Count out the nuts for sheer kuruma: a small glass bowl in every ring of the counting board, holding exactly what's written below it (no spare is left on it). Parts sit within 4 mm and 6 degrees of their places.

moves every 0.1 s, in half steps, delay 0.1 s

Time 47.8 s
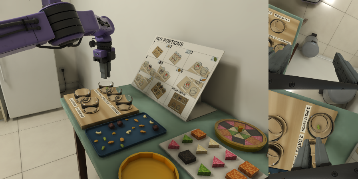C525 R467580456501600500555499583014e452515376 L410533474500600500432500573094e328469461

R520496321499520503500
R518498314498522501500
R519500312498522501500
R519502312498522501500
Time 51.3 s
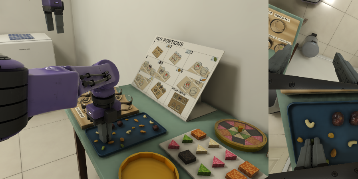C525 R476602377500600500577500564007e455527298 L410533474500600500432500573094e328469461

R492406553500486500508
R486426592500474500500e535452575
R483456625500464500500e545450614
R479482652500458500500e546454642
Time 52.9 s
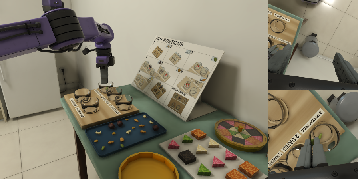C525 R465588462500600499506501600007e452518379 L410533474500600500432500573094e328469461

R499538524502492499500
R501552509
R502556503
R501544502
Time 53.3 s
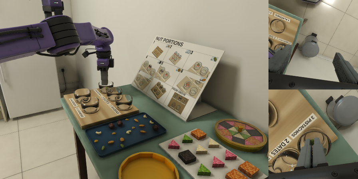C525 R464593466500600500501500600007e447523385 L410532474500600500432500573094e328469461

R500526500
R500512500
hold
hold
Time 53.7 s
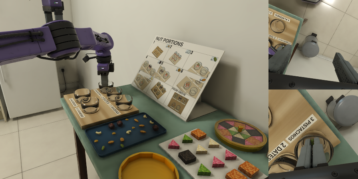C525 R464598466500600500501500600007e447526386 L410533474500600500432500573094e328469461

hold
R500500500500500500510
R500500500500500500507
hold
hold
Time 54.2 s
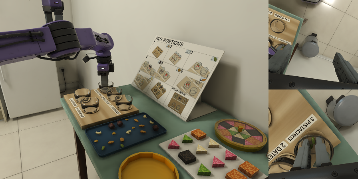C525 R464598466500600500501500600014e447526386 L410533474500600500432500573094e328469461

hold
hold
R500474500
R499448498
R500426496
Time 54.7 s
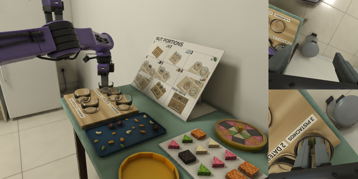C525 R464598466500600500501500600014e447526386 L410533474500600500432500573094e328469461

R501424487500504500500
R504444459500514500500
R510468427500526500500
R513488384500538500500
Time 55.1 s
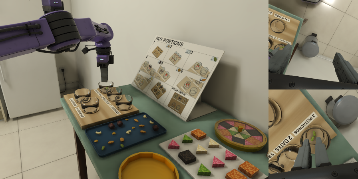C525 R465587465500600500503500600014e449519383 L410533474500600500432500573094e328469461

R519496352500548500507
R518498329501556502500
R519500316499562503500
R517500313499564503500
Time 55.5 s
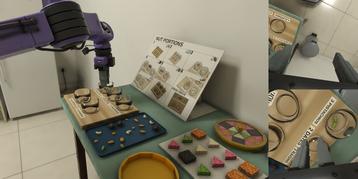C525 R468585445501600501526499597021e459514362 L410533474500600500432500573094e328469461

R519502312499564503500
R519502312498564501500
R517502310498564501500
R517502310497564502500
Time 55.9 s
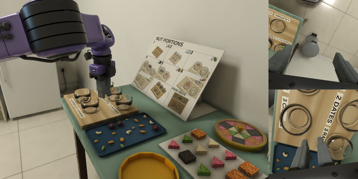C525 R471585416501600501557499582021e464513333 L410533474500600500432500573094e328469461

R517502313497564502500
R516508323498560501500
R514516338498556501500
R509526370498544501500
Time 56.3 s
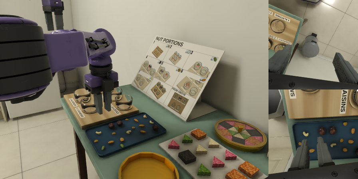C525 R474585386501600501581499559021e457520304 L410532474500600500432500573094e328469461

R506530406497532502500
R504524443498520501500
hold
hold
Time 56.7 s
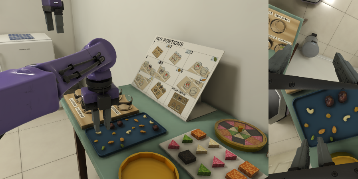C525 R475589369500600501591499541021e448531290 L410532474500600500432500573094e328469461

hold
hold
hold
R503504501498530501494
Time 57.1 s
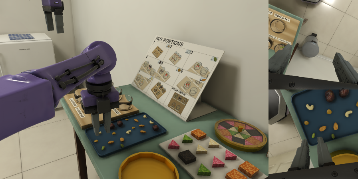C525 R475589368500600500592500539021e447532288 L410532474500600500432500573094e328469461

R504512500498562501500
R507534500500592500500
R507558500500602500500
R504572500500580500500
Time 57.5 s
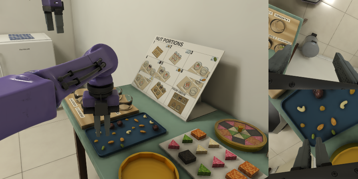C525 R476592368500600500600500508015e448531289 L410532474500600500432500573094e328469461

R502574499500550500500
R500556500
R500536500502510499500
hold
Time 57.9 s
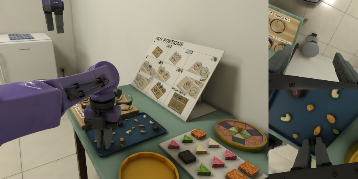C525 R477603368500600499598500480015e449531290 L410533474500600500432500573094e328469461

hold
hold
hold
R500500500500500500492
hold
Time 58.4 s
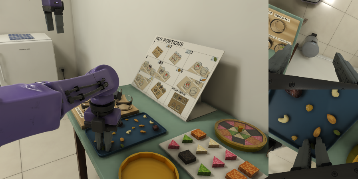C525 R477604368500600500598500479015e449531290 L410532474500600500432500573094e328469461

R500498500
hold
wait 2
R498470501
R499442506500496500500
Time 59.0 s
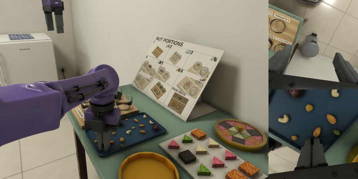C525 R477604368500600500598500478006e449531290 L410533474500600500432500573094e328469461

R498414523500484500500
R494408547500470500500
R490426583500448500500e544444564
R486456614498426501500e558432596
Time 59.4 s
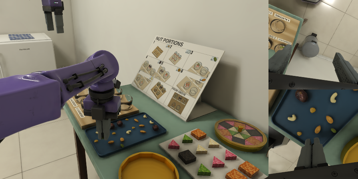C525 R476593370500600500599500485006e450529291 L410532474500600500432500573094e328469461

R483482642498408501500
R480494661500396500500
R481498672500390500500
R478500676503386501500
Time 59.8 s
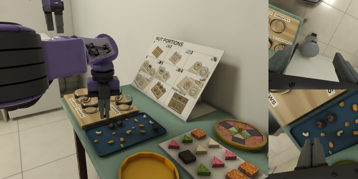C525 R475588386500600499598500521006e459518309 L410533474500600500432500573094e328469461

R478500679503384501500
R478502679503384501500
R478502679503384501500
R479502678503386501500
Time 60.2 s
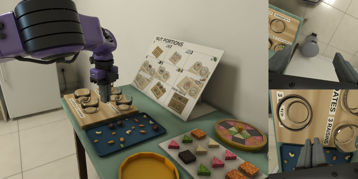C525 R472588417500600499562501579006e463512337 L410532474500600500432500573094e328469461

R478500676503386501500
R479500673503386501500
R480500663502392499500
R483500650502404499500
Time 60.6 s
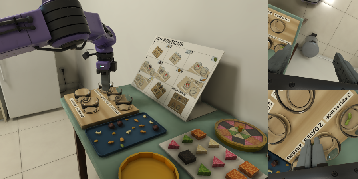C525 R469588444500600499505501600006e459513364 L410533474500600500432500573094e328469461

R486500619503424498500
R489504586503444498500
R495520548503466498500
R501538523
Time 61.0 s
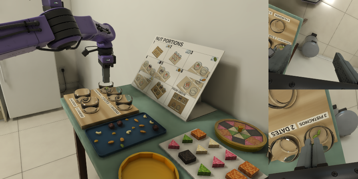C525 R466588465500600499460501592006e447519384 L410533474500600500432500573094e328469461

R503552508
R502556503
R501544502
R501526502
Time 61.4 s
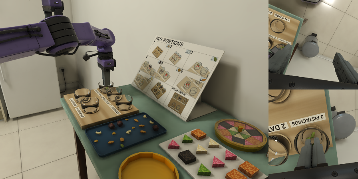C525 R466595467500600500453500589006e445524388 L410532474500600500432500573094e328469461

R500512500
hold
hold
hold
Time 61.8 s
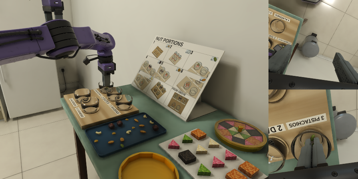C525 R466598468500600500454500589006e445526388 L410532474500600500432500573094e328469461

R500500500500500500508
hold
hold
hold
R500468500
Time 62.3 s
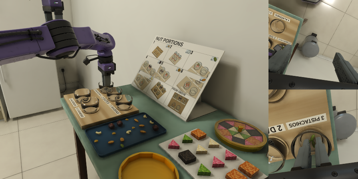C525 R466598468500600500454500589014e445526388 L410533474500600500432500573094e328469461

R501436497
R505402492500504500500
R513392480500512500500
R533414452500528500500
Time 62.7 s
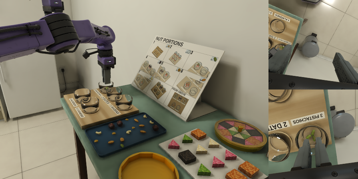C525 R467588467501600500454500589014e445522387 L410533474500600500432500573094e328469461

R556446421500546500521
R579476387499564503500
R594490365499576503500
R604498352499584503500
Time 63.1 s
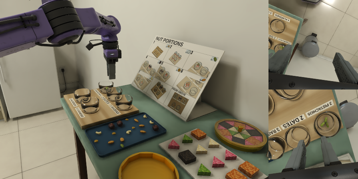C525 R475579455501600501478500597035e452514377 L410533474500600500432500573094e328469461

R605500346500588500500
R606500343498588501500
R609500344498590501500
R609502344498590501500
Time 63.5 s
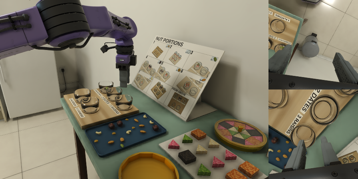C525 R490579434501600501518499598035e461511356 L410533474500600500432500573094e328469461

R609506344500590500500
R605520349500586500500
R597538359500580500500
R578554385498564501500
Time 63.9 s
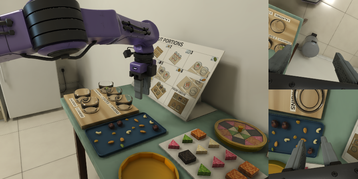C525 R509581407500600501566499575035e463512339 L410532474500600500432500573094e328469461

R559560414498548501500
R536546448
R517528475499514498500
hold
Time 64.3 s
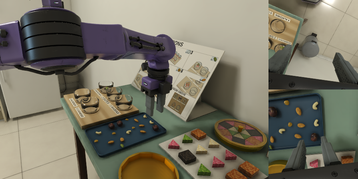C525 R518589394499600500583500556035e464517332 L411533474500600500432500573094e328469461

R501502497
hold
hold
R500524500500504500493
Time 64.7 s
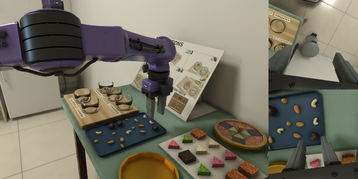C525 R518590394500600500584500555035e464517331 L410532474500600500432500573094e328469461

R500550500500508500500
R500572500
R501578502
R499562503
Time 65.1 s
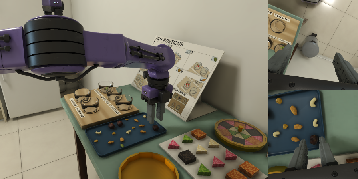C525 R518597394500600500585500552028e465520332 L410532474500600500432500573094e328469461

R498538501
hold
hold
R500502500
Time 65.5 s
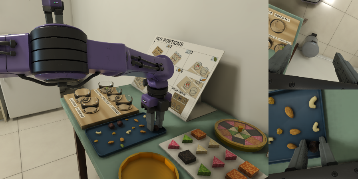C525 R518603394500600500586500552028e465523333 L410533474500600500432500573094e328469461

hold
hold
hold
R500498500500500500487
hold
